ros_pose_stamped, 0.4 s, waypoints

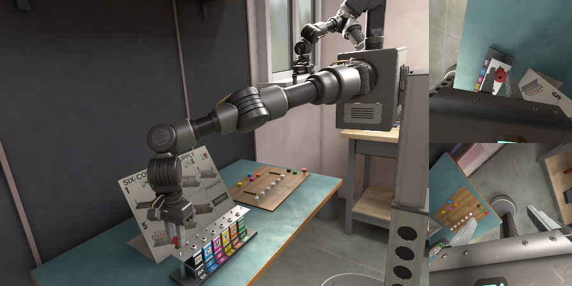R 421 -280 431, 0 -1 -100, -42 -91 0, 110. L 377 801 149, 0 0 -100, 99 12 0, 23. Base. Camera -133 1209 606, 61 -74 -28, -78 -61 -10
right_pose: {position: {x: 0.4205, y: -0.2795, z: 0.4306}, orientation: {x: 0.976, y: -0.216, z: 0.001, w: 0.003}}
right_gripper: {position: 0.1100}
left_pose: {position: {x: 0.3772, y: 0.8010, z: 0.1492}, orientation: {x: 0.665, y: 0.747, z: 0.000, w: 0.001}}
left_gripper: {position: 0.0231}
base: {forward: 0.0000, left: 0.0000, turn_left: 0.000}

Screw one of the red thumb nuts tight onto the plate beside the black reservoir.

right_pose: {position: {x: 0.4201, y: -0.2799, z: 0.4312}, orientation: {x: 0.976, y: -0.216, z: 0.001, w: 0.002}}
left_pose: {position: {x: 0.3776, y: 0.7965, z: 0.1377}, orientation: {x: 0.665, y: 0.747, z: 0.001, w: 0.000}}
left_gripper: {position: 0.0141}
base: {forward: 0.0002, left: 0.0000, turn_left: 0.001}
